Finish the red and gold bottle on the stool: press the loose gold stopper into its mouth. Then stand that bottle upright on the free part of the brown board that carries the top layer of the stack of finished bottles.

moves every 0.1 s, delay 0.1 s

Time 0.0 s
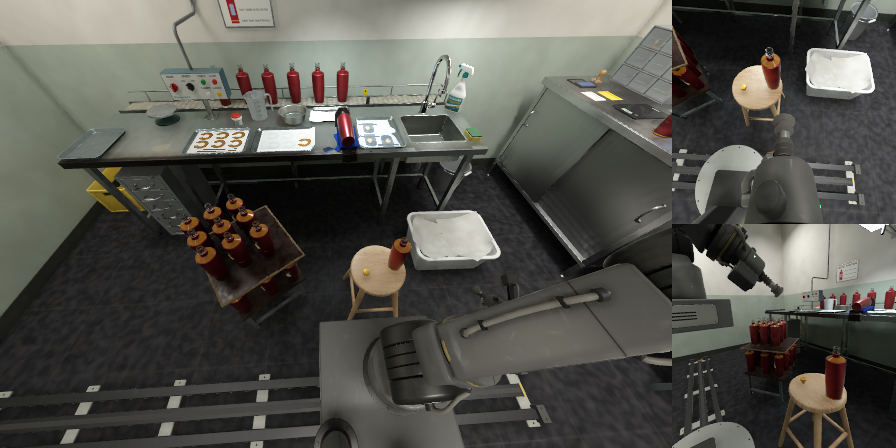C552 R603657312491560579594479527040e581544268

hold
R496507504497499498500
R490517511493499496500
R485528518490498493500
R480535522487497491500
R478539523485496491500
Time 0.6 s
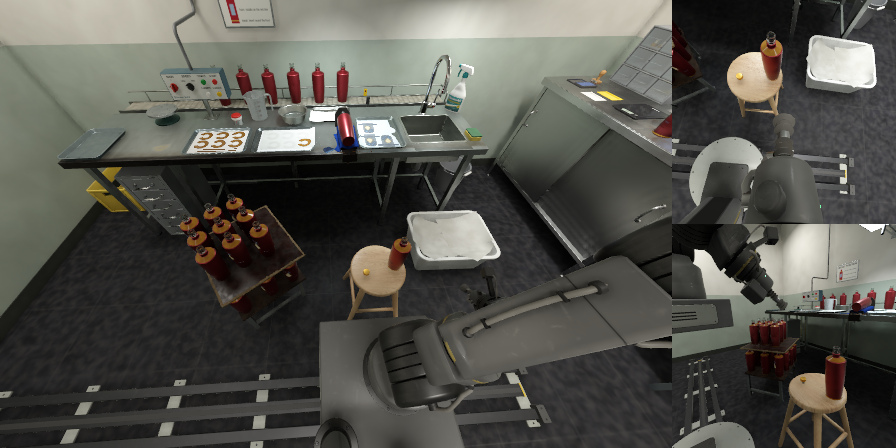C552 R598667318494570572591474532040e583546272

R476539524484496491500
R477539524484496491500
R477539524484496491500
R477540524484495491500
R478539524484495491500
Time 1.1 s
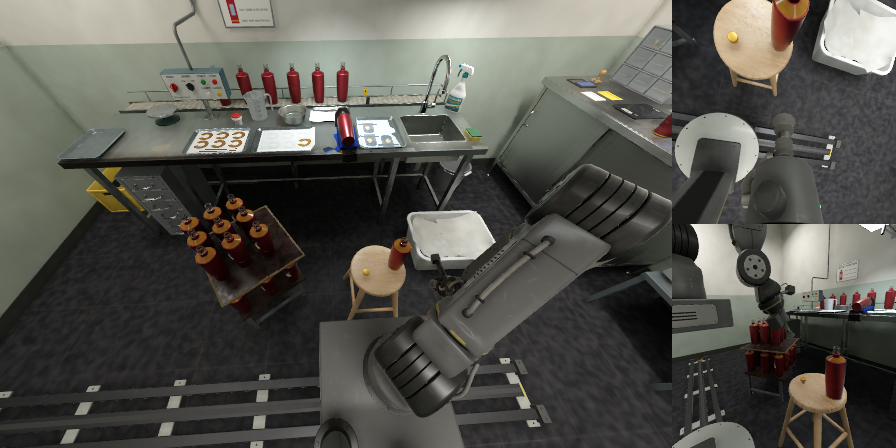C552 R586687330501586550584472547040e585557298

R478539524485495492500e452530566
R478539525487494493500e442534561
R478539526490492495500e442537551
R478539525494491496500e446540540
R477538525496490497500e451541531
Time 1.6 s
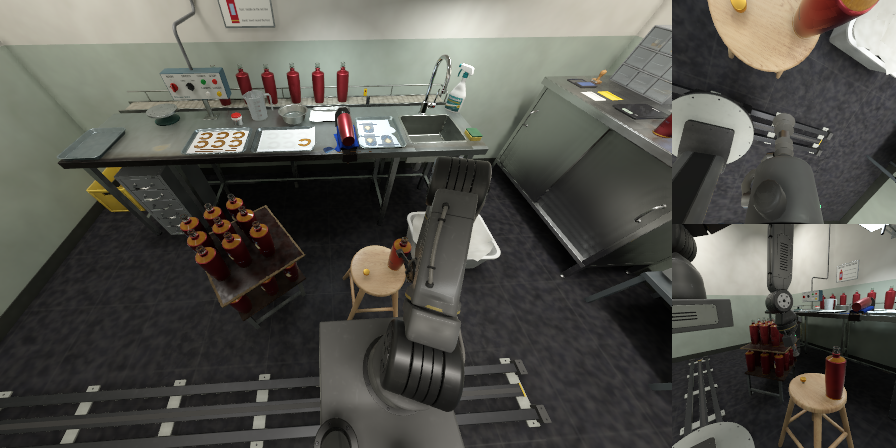C552 R573709343508596527573476564040e560575332

R476537527497490499500e457540523
R475536528496491500500e465537516
R473534528494492500500e477534511
R472533529492492501500e493530508
R472533529491493502500
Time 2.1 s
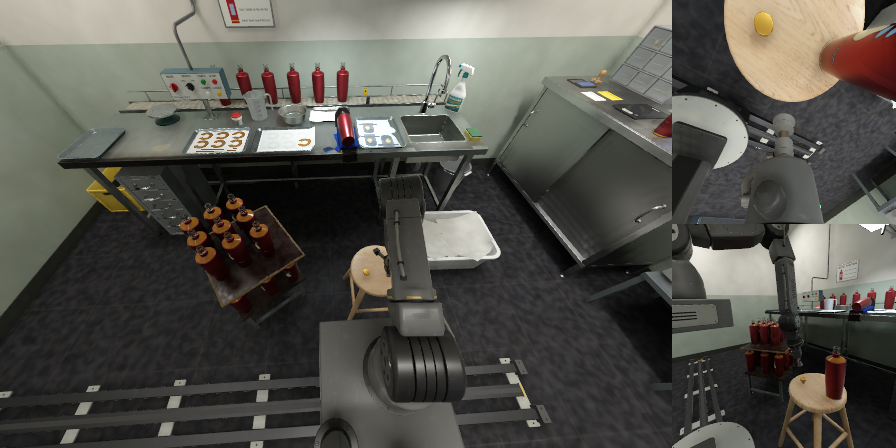C552 R560730358506598520560481578040e539596343

R473532530491493502500
R473531531492493502500
R476527527493494502500
R481522522494495502500
R488514514496497502500
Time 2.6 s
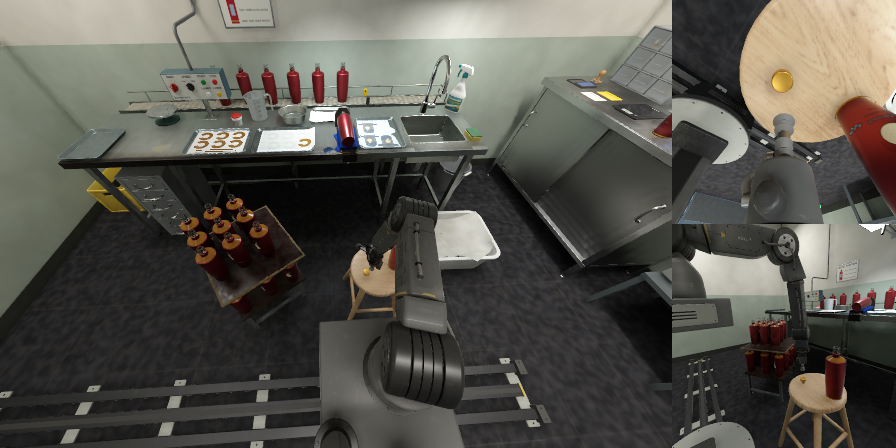C552 R543749375501600502548497588040e553616345

hold
R499500501
hold
hold
R499507500
R498518500500500500460
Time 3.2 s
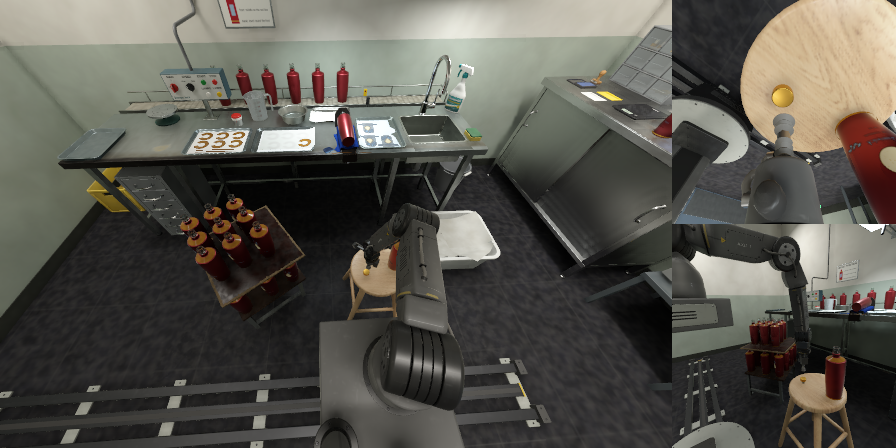C552 R541751378500600500547500588040e556622344

R498524500e492524499
R499523500e493523498
R499519500e497520497
R500514500e499515497
R500508501e499508498
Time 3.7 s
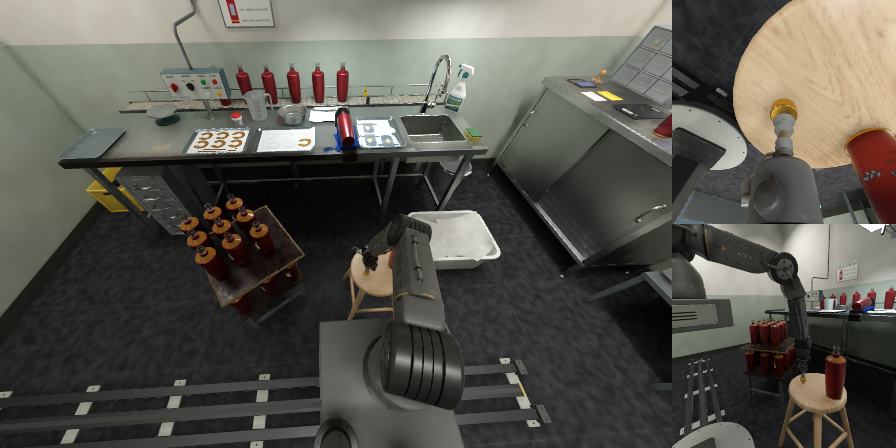C552 R540761378500600500547500588000e554633343

Re498503500
hold
hold
R501491500
R501478500
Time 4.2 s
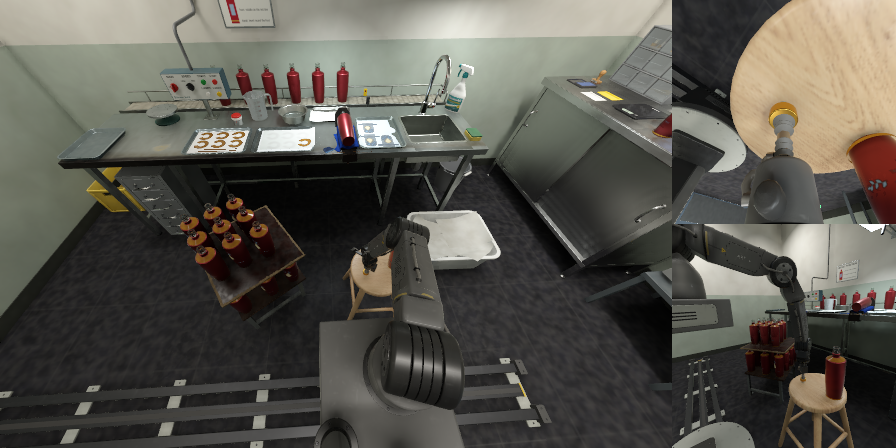C552 R540763378500600500547500589000e553635342

R503465501
R505457501
R506452502
R506451502
R507451502
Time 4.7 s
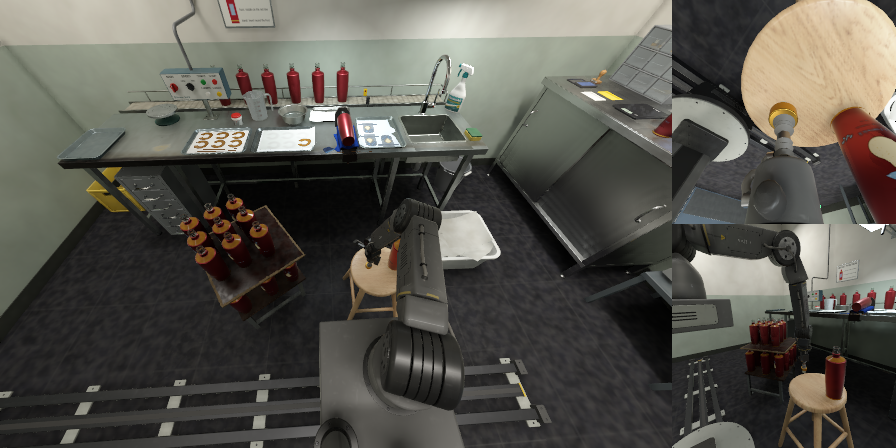C552 R542744379500600501547500589000e556615344

R507451502
R507451503
R507451503e508460487
R509453504e509464485
R514456505
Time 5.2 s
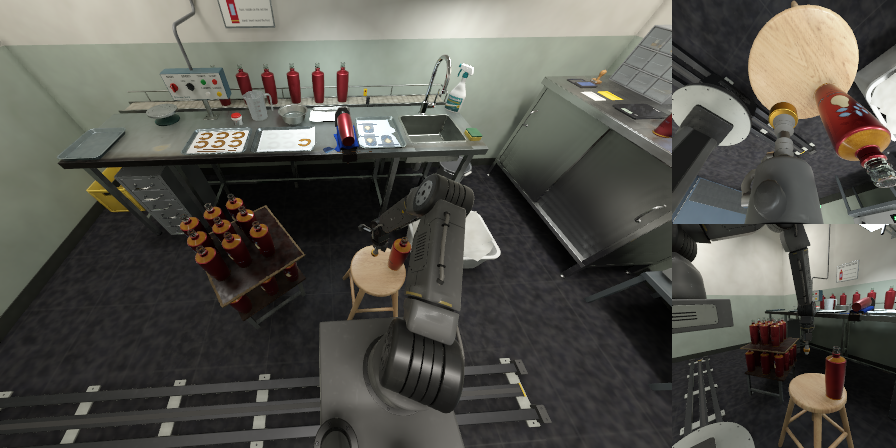C552 R546716380500600500547500588000e562591339

R523463508
R530471511
R535483513
R539493513
R539499514
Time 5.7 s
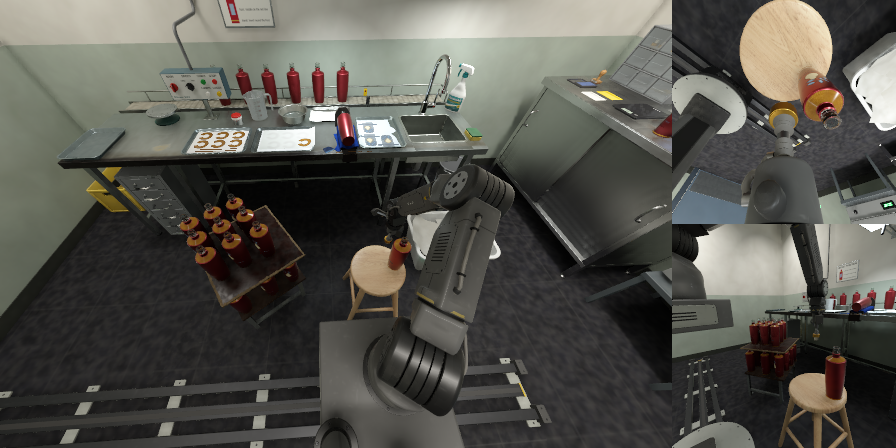C552 R560698385500600500547500588000e573581330

R538502513
R533503512
R527502510e508511500
R515501505
R505500501
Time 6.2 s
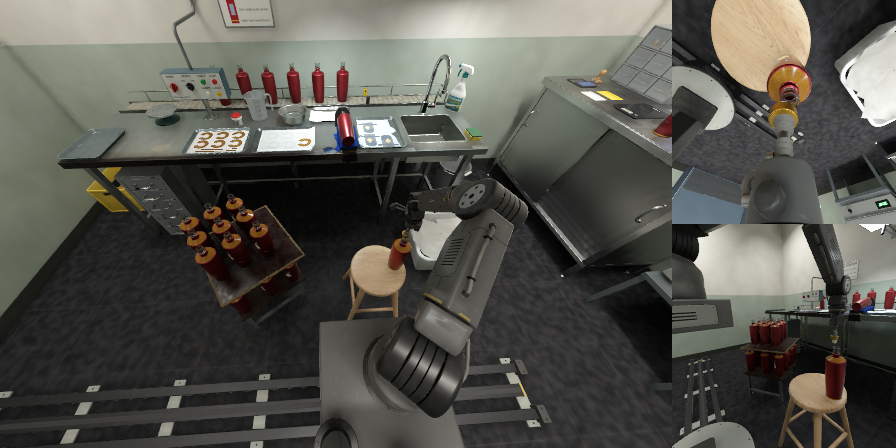C552 R578698392500600500547501588000e582589328

hold
hold
R500507500
R500514501
R499515501
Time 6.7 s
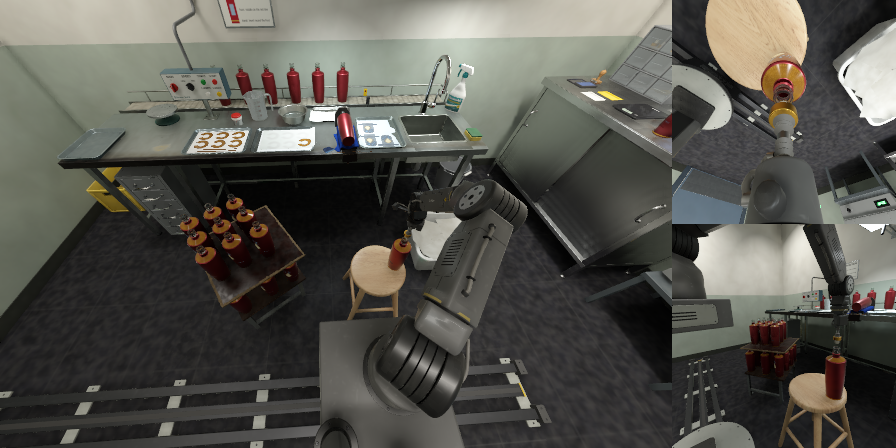C552 R580699392500600500547500588000e582590329

R499512500
R500512500
R500512500
R500512500
R500512500
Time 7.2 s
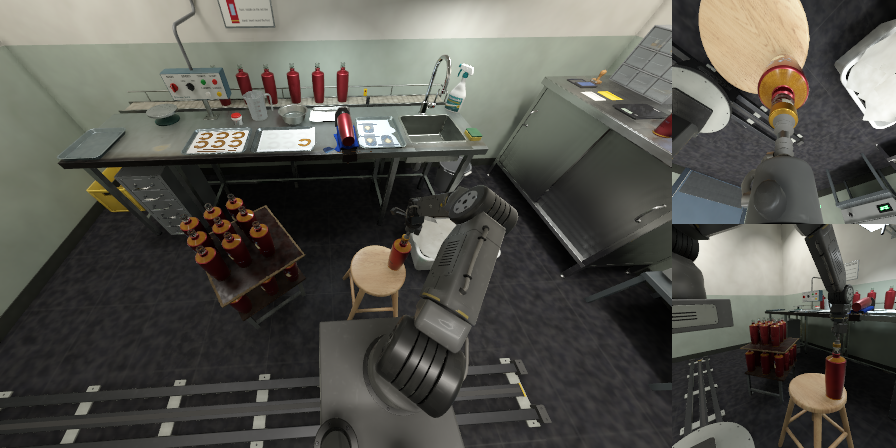C552 R580707392500600500547500588000e582596331

R500516499
R500518500
R500515500
hold
hold
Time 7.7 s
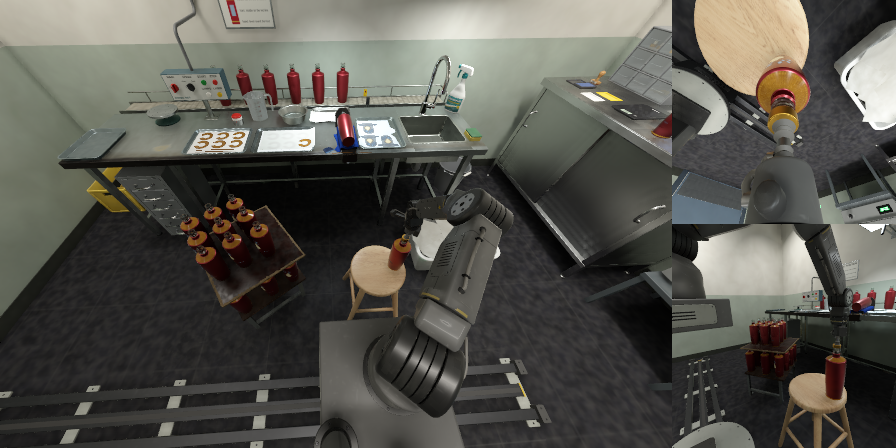C552 R580709393500600501547499588000e582598332

R499506499
R499500499
R500495500
R500491500500500500500
R500486500
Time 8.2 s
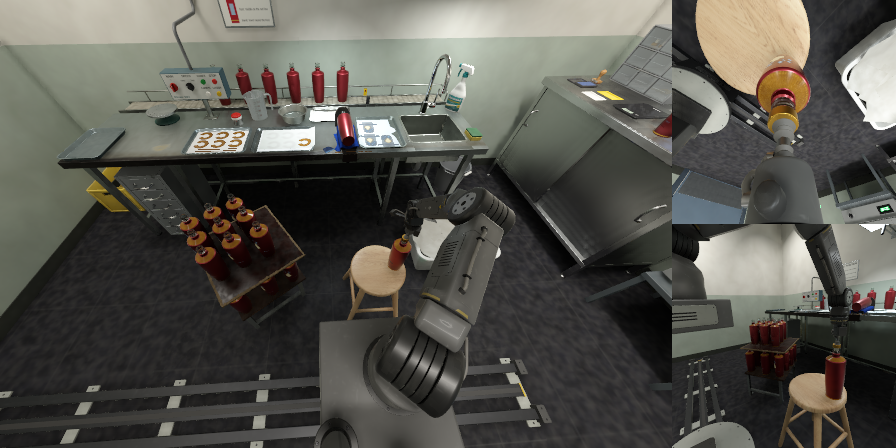C552 R580708392500600500547500588000e582597331

R500484500
R497478501500501500500
R493471503500503500500
R483471507500508500500e487480501
R473476510500512500500e483485505
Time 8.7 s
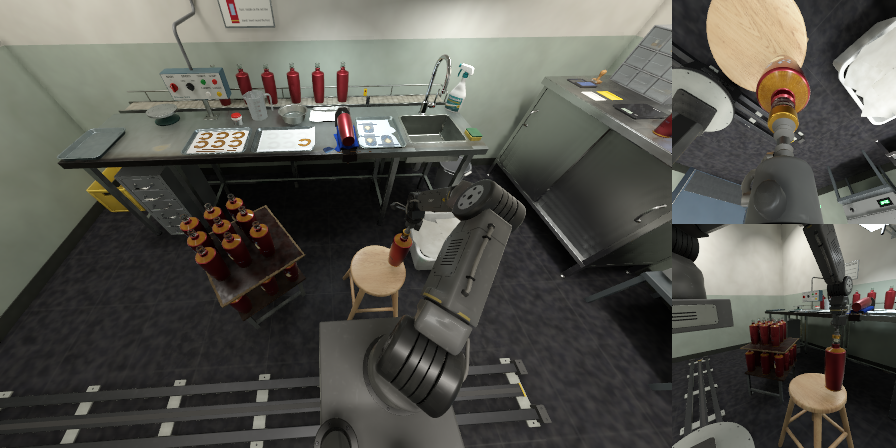C552 R577697393500600500550500587000e581590329

R467481512500514500500e485492506
R466483513500515500500
R465483513500515500500
R465483513500514500500e482495507
R467484513500514500500e486499506
